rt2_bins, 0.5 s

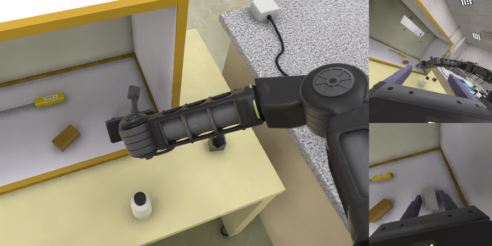R 627 -388 39, 54 -36 -76, -57 -82 -1, 55. L 417 87 265, 36 -93 -7, -83 -36 42, 110. Camera 284 -86 771, 25 -45 -86, -82 -57 7

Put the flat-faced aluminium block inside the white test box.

0 110 149 162 125 125 133 34 128 128 128 128 128 128 0
